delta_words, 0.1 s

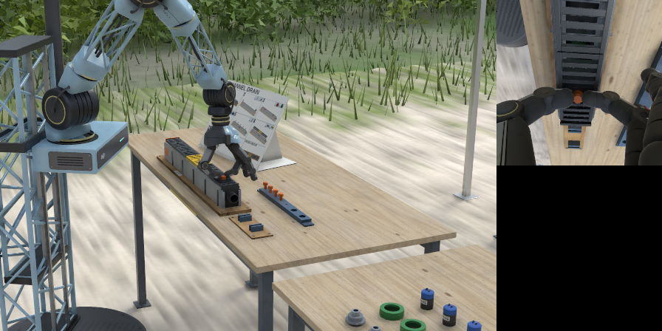R -84 833 2553, 4 100 -8, 92 0 39, 10, tips 0 -19 156, 30 95 176, 0 14 158, -30 96 176. Base. Camera 925, 0 30 96, 100 0 0

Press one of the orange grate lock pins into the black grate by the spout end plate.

R up 1 tipaway 0 open 1t500500500i500501500m500501500r500501500 B500500500
